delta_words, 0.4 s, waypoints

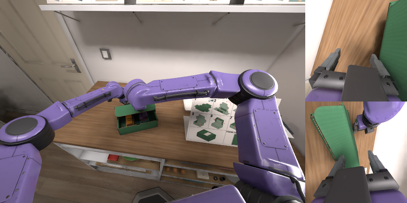R -71 368 382, -13 76 63, -16 -64 75, 72. L -161 508 553, 23 82 53, 18 50 -85, 94. Base. Head -12 44. Camera 607, 0 69 72, 100 0 0

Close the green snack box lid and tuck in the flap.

R right 1 down 68 near 4 tipaway 3 tipleft 1 open 1 L right 1 tipaway 0 open 1 B500500500
